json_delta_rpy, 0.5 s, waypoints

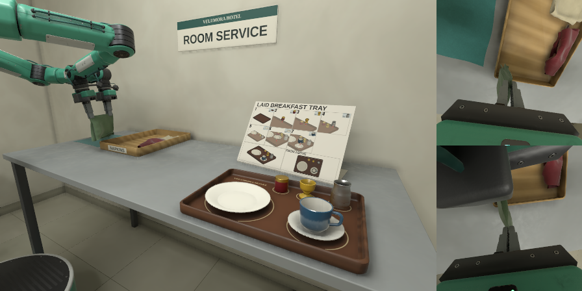R 476 -85 190, 12 -12 -99, 9 -99 14, 2. L 583 -76 189, -3 -14 -99, 11 -99 14, 7. Base. Camera -174 -1210 335, 83 49 -25, 51 -86 0

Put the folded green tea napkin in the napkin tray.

{"right": {"position": {"x": 92.9, "y": -106.9, "z": -22.6}, "rotation": {"roll": -9.9, "pitch": -0.8, "yaw": -5.6}, "grip": 0.00}, "left": {"position": {"x": 94.9, "y": -117.2, "z": -24.3}, "rotation": {"roll": -10.1, "pitch": -1.4, "yaw": -5.7}, "grip": 0.04}, "base": {"forward": 0.1, "left": -0.1, "turn_left": 0.0}}
